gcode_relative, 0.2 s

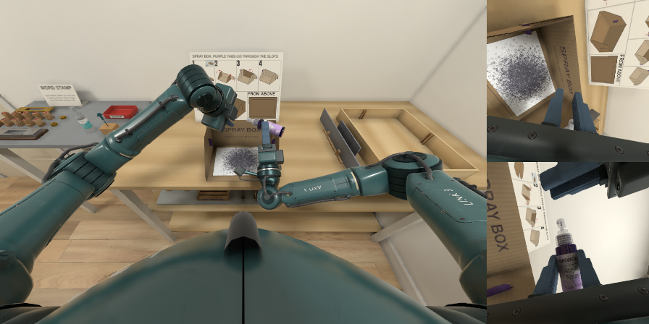R 515 -68 959, 90 3 44, -44 16 89, 29. L 554 38 964, 59 -26 -76, 67 -37 65, 16. Base. Head 0 49. Camera 108 0 1266, 66 0 -75, 0 -100 0

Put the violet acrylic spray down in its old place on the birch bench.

T1 G91 G1 X8.5 Y-22.7 Z16.5 A5.3 B3.7 C-2.0 S0.0
T2 G91 G1 X-5.8 Y27.6 Z2.1 A-0.1 B0.0 C-1.3 S56.2
